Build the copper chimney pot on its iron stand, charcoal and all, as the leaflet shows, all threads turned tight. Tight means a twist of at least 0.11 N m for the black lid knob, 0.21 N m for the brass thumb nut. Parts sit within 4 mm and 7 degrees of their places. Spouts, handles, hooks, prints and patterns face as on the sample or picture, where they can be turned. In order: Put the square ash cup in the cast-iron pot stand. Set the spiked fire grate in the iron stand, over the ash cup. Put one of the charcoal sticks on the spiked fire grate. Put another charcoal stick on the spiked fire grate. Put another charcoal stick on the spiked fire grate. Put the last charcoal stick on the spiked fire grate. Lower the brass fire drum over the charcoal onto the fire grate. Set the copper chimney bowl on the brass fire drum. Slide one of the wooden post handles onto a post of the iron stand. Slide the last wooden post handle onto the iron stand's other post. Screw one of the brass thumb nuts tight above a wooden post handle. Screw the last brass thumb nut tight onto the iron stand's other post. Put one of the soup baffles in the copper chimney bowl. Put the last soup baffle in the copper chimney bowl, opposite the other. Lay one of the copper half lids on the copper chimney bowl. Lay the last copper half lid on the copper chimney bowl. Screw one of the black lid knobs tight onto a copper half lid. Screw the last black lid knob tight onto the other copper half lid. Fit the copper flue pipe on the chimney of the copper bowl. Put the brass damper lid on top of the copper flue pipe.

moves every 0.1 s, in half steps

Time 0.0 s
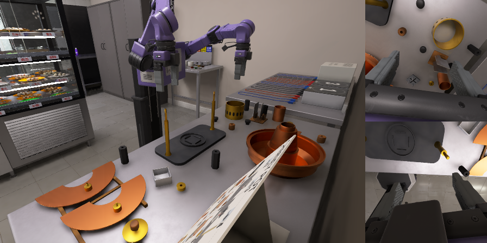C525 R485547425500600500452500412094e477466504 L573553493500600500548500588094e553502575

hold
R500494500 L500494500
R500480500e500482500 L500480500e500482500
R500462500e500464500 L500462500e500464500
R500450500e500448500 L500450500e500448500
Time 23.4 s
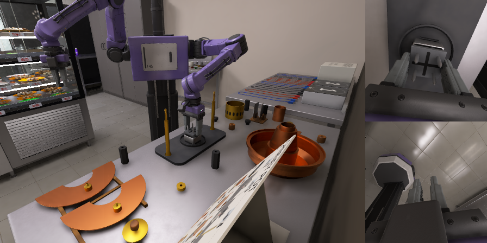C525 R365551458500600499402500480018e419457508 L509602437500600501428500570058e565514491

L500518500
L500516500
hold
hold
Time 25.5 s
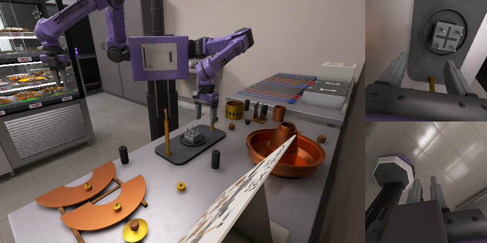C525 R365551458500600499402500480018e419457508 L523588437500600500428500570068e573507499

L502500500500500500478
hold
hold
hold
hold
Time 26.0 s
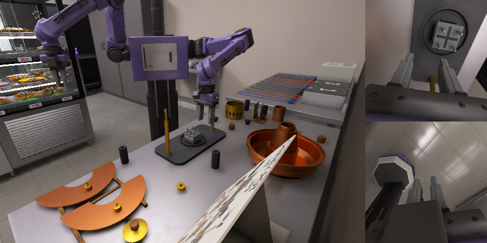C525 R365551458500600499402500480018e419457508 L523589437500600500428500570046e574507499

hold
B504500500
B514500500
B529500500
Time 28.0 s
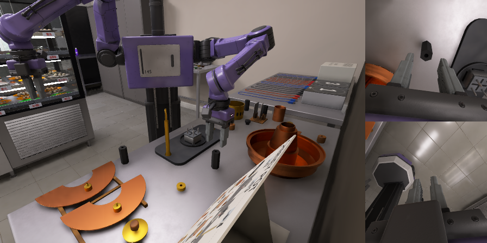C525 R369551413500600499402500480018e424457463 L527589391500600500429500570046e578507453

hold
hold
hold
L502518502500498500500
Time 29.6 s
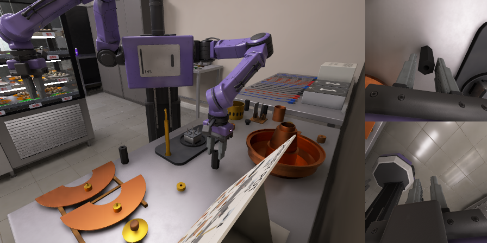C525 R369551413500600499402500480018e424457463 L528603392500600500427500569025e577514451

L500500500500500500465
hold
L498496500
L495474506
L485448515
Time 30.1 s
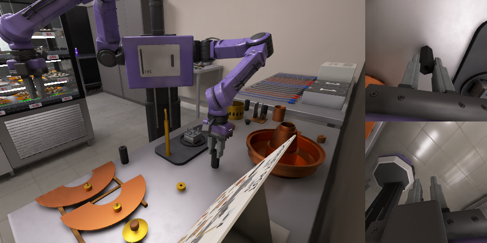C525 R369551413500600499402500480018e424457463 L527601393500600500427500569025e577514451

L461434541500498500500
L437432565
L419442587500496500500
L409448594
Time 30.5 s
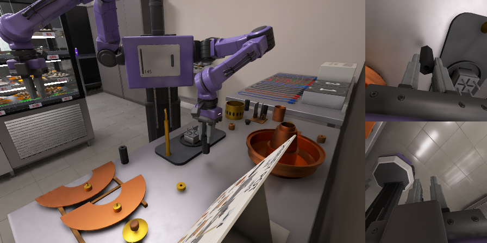C525 R369551413500600499402500480018e424457463 L518590403500600500426500568025e579508453

L406452598
L406454600502498500500
L406454600502496500500
L406456600
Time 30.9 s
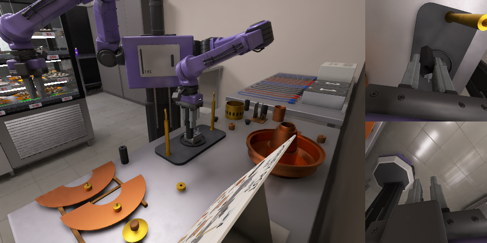C525 R369551413500600499402500480018e424457463 L503583419500600500425500566025e576503453

L406456600502496500500
L406456600
L408454598500496500500
L410456596
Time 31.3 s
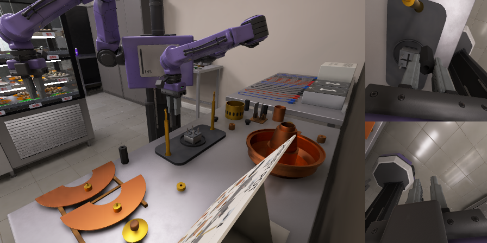C525 R369551413500600499402500480018e424457463 L488576435501600500424501565025e568499449

L423464583
L441472565502498502500
L463484539
hold
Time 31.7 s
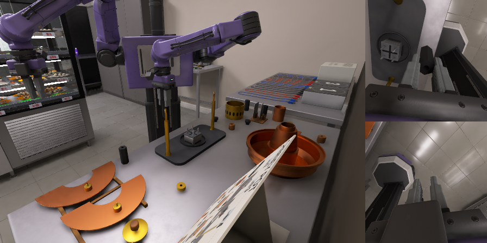C525 R369551413500600499402500480018e424457463 L478571445500600500423500564025e560496445

L495498506
L500500500500500500500
hold
L500500500
B501500504
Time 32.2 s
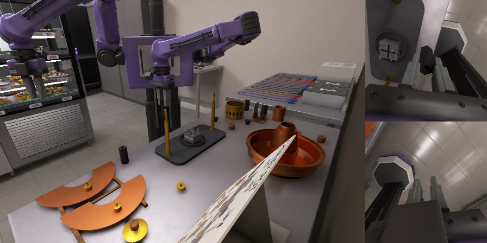C525 R369551413500600499402500480018e424457463 L478571445500600500423500564025e560496445

B505500515
B510500531
R504500496 L504500498 B516501547
B520501560
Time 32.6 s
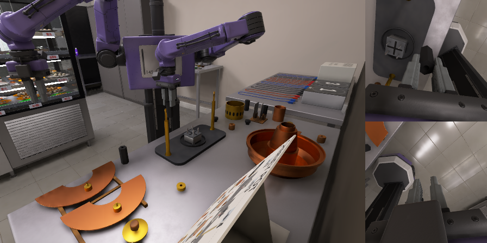C525 R380551399500600499404500471018e429457456 L486571442500600500417500556025e565496449

R506500496 B523501568
R504500498 B524502572
B524502574
B523502570
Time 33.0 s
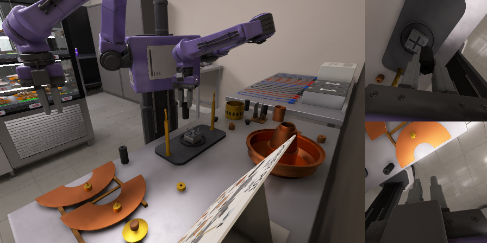C525 R409551373500600499413500451018e444457440 L504571438500600500407500538025e580496461

B520501560
B516501549
B512501535
R494498504 B506500519
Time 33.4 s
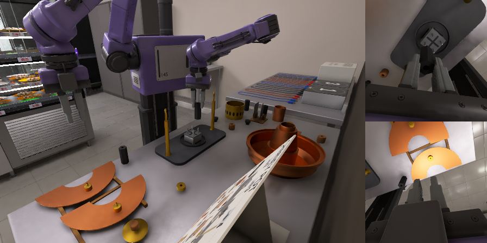C525 R430551360500600500420500440018e457457430 L515571437500600500403500525025e588496471

hold
L496498500
hold
R498500500
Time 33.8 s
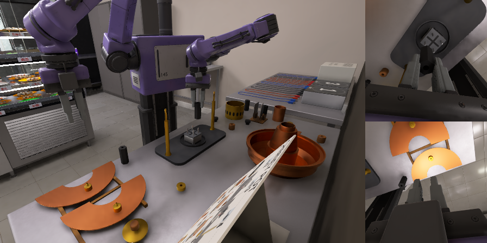C525 R429551361500600499420500440018e458457430 L515571437500600500403500525025e589496471

hold
hold
hold
hold
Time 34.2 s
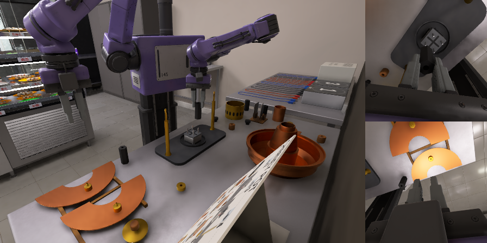C525 R430551361500600499420500440018e458457430 L515571437500600500403500525025e589496471

L500506502
L502512504
L502516506500498500500
L501516508
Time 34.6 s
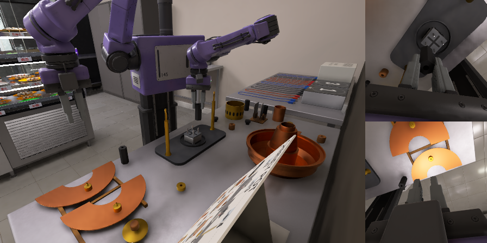C525 R430551361500600499420500440018e458457430 L515573437500600500403500525025e589497471

hold
hold
hold
hold
L502518498
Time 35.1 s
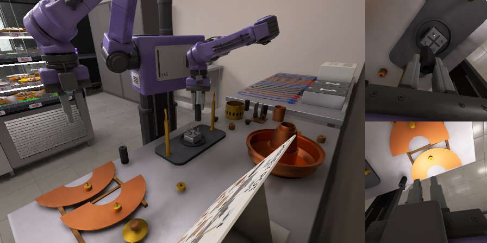C525 R430551361500600499420500440018e458457430 L515574438500600500403500524025e589497471

L502534498
L502546498
L500544498
L500536500
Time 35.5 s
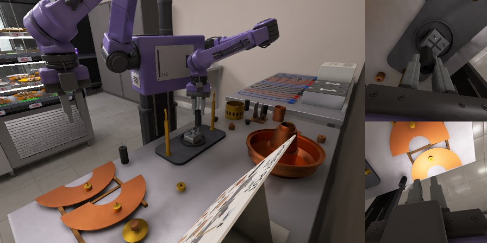C525 R430551361500600499420500440018e458457430 L515581438500600500403500524025e589500469

L500532500
L500534500
L500542500
L500540500
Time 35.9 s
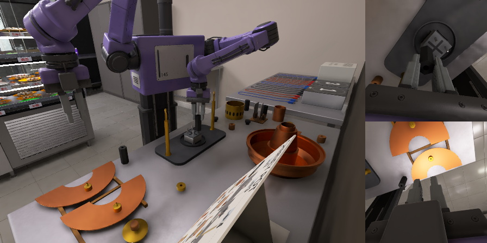C525 R430551361500600499420500440018e458457430 L515587437500600500403500524025e588503468

L500532500
hold
hold
hold
L500502500500500500510
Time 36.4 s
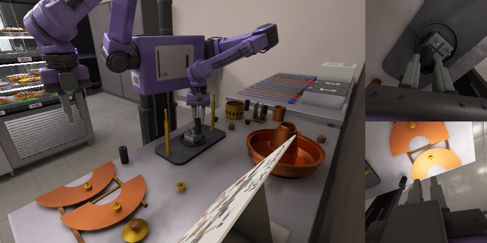C525 R430551361500600499420500440018e458457430 L515590437500600500403500524025e588505467

L500502500500500500505
hold
hold
L500496502
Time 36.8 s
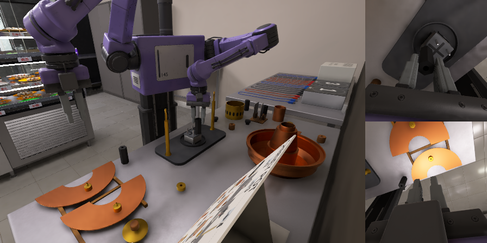C525 R430551361500600499420500440018e458457430 L515590437500600500403500524030e588505467

L502476502
L510454501
L542444503500498500500
L581448503500496500500
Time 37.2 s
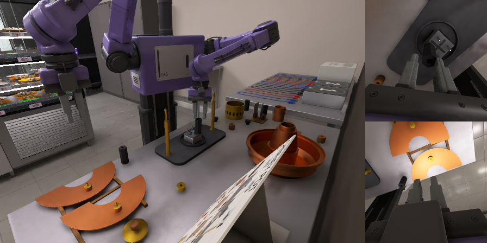C525 R429551361500600499420500440018e458457430 L519583438500600500403500524030e590502469

L613466505500494500500
L631484507500492500516
L639498509502492500500
L641504508502492500500
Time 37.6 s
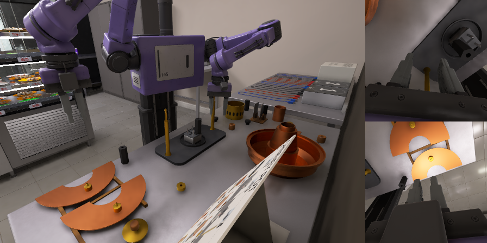C525 R430551361500600499420500440018e458457430 L539581438499600500402500520046e600500487

L643504508500492498500
L643504508500492498500
L643504508500494498500
L643506508502494498500
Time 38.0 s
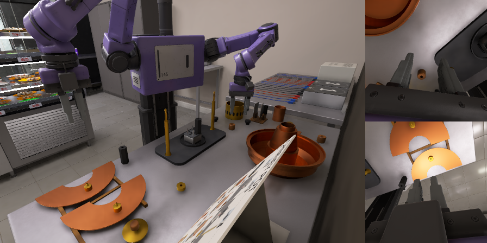C525 R430551361500600499420500440018e458457430 L562581439499600500401500516046e606502505

L645506508502492498500
L645506508500492498500
L645506508500492498500
L645504508500492498500
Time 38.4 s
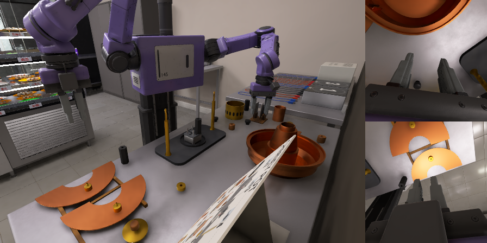C525 R430551361500600499420500440018e458457430 L585582440500600500401500512046e608505518

L645504508
L645504506502492498500
L645504506
L645504508500492498500
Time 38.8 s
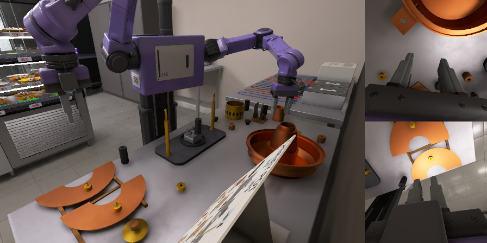C525 R430551361500600499420500440018e458457430 L608582441500600500400500508046e608507523

L643504508500492498500
L643506508500492500500
L643506508500492498500
L639504507500494498500
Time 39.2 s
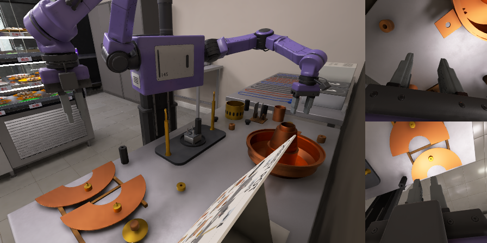C525 R430551361500600499420500440018e458457430 L631583442499600500400499504046e608508521

L617502506500494498500
L591502505
L556502501
L528500500
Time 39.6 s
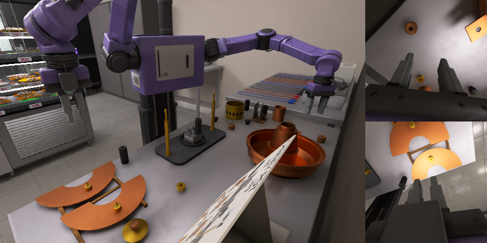C525 R430551361500600499420500440018e458457430 L645584443499600500400499502046e608508516

hold
hold
hold
B497500501
B487500505
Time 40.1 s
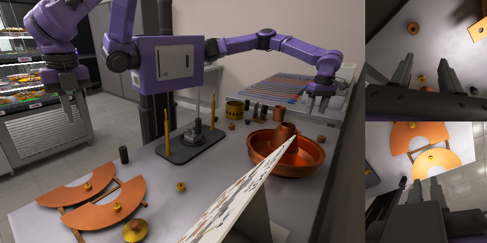C525 R430551361500600499420500440018e458457430 L646584443500600500400500502046e608508516

B472500512
B458499518
B447499522
R497496508 L497494510 B440499524
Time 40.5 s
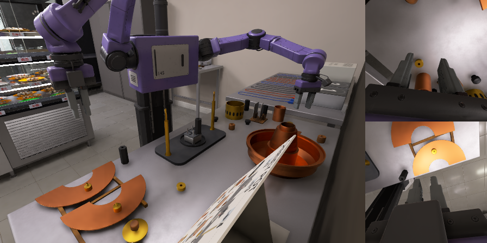C525 R428551372500600500423500436018e453457442 L640584464500600500400500497046e599508535

B437499525
B438499527
B442499525
L500500498500498500500 B450499522
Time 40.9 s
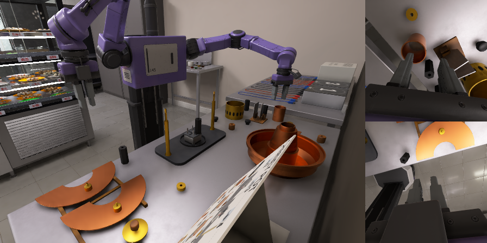C525 R423551390500600499428500431018e443457462 L628583498500600500401500490046e582508565

B462499517
R502502496 L501502494 B476499511
hold
R503504492
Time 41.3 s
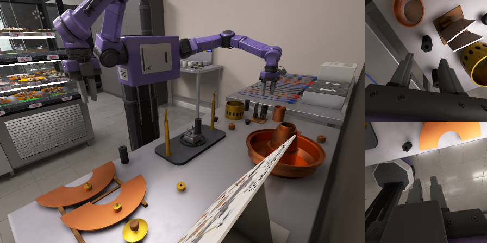C525 R421551399500600499430499429018e438457471 L622583514500600499401500485046e574508579

hold
hold
hold
hold
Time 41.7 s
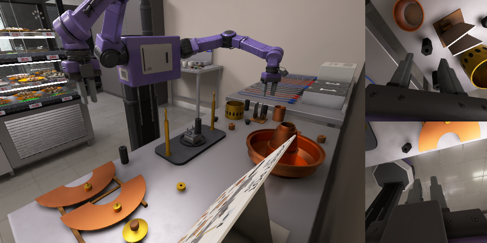C525 R421551398500600499430500429018e439457470 L622584512500600500401500485046e574508578

hold
hold
hold
hold
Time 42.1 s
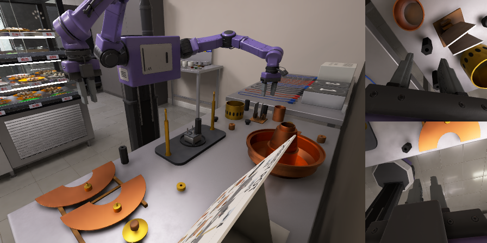C525 R421551398500600499430500429018e439457471 L622584512500600500401500485046e574508578

hold
L498522500 B500500500
L498546498
L498568498
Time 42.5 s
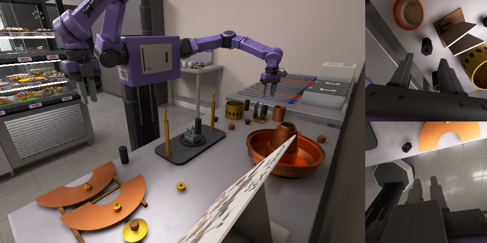C525 R421551398500600499430500429018e439457471 L622586512500600500401500485046e574509578

L498574498500502500500
L498572500
L498566500
L498550500
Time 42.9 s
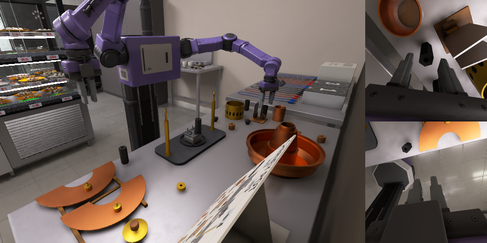C525 R421551398500600499430500429018e439457471 L622598512500600500401500486046e575513575

L500534500
L500518500
hold
hold
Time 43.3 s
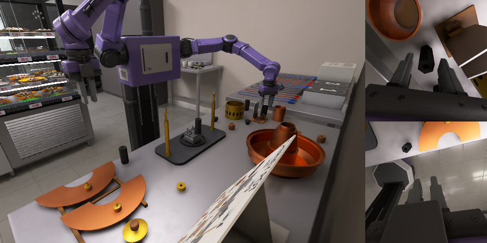C525 R421551398500600499430500429018e439457471 L622602512500600500401500486046e575515574

hold
L500500500500500500460
L500500500500500500460
L500500500500500500461
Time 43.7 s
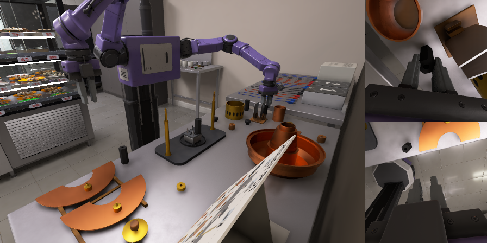C525 R421551398500600499430500429018e439457471 L622602512500600500401500486025e575515574

hold
L500488500
L500464500
L500430500
L500396500
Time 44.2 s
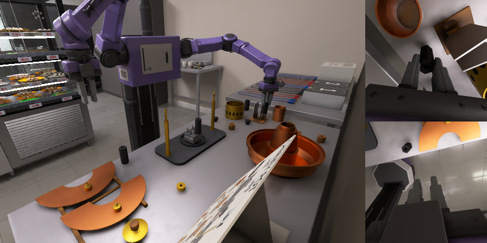C525 R421551398500600499430500429018e439457471 L622596512500600500401500486025e575513575

L496372498
L489360493500498500500
L470376474502494500500
L442412449502488502500
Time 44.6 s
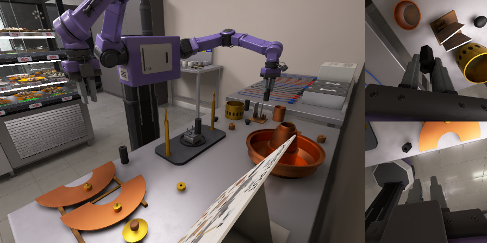C525 R421551398500600499430500429018e439457471 L619575510501600499401500484025e573506579

L417448423502484502500
L400474408500482502500
L394486402500480500500
L392492403500480500500
